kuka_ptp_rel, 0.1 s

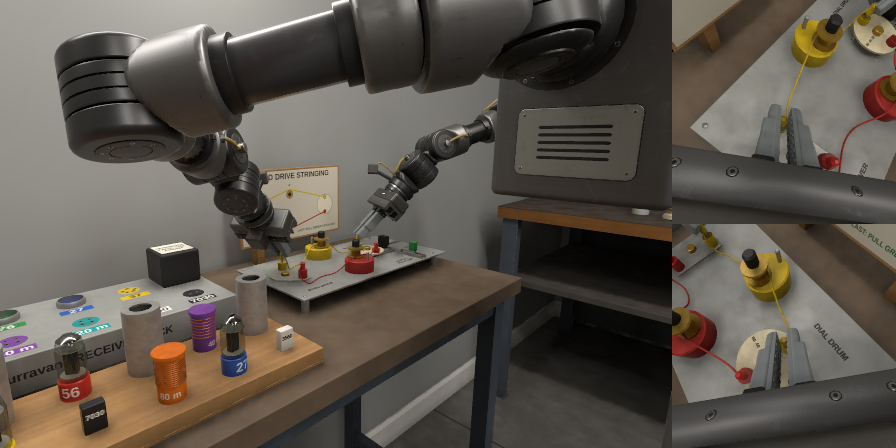R joints 79 34 -103 103 -27 -13 -96, 566 -55 79, 32 63 -71, 89 -45 0, 9. L joints 73 49 -93 102 -32 -2 -108, 571 175 78, 32 -63 -71, -89 -45 0, 9. Torso joints 775. Base. Camera -110 659 309, 71 -67 -21, -68 -73 0

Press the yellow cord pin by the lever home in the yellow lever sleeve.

R: PTP_REL {A1 -0.46, A2 -0.14, A3 -0.12, A4 -0.58, A5 0.39, A6 0.15, A7 -0.52}
R: GRIP(0.0)
L: PTP_REL {A1 -0.50, A2 -0.36, A3 -0.10, A4 -0.71, A5 0.40, A6 0.08, A7 -0.49}
L: GRIP(0.0)
